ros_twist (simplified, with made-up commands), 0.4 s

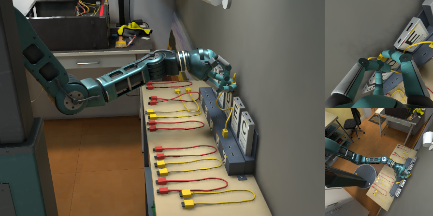R 258 -612 183, -1 -86 -51, 5 51 -86, 21, tips 0 22 125, 16 9 151, -15 8 151. Base. Camera -807 -291 688, 87 -9 -48, -10 -99 0

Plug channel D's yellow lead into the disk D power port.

twist: {linear: {x: -0.003, y: -0.003, z: -0.021}, angular: {x: 0.00, y: 0.08, z: 0.00}}
gripper: {position: 0.007}
thumb: {thumb_x: 0.000, thumb_y: 0.000, thumb_z: 0.000}
index: {index_x: 0.000, index_y: 0.000, index_z: 0.000}
middle: {middle_x: 0.000, middle_y: 0.000, middle_z: 0.000}
cmd_vel: {linear: {x: 0.000, y: 0.000}, angular: {z: 0.000}}
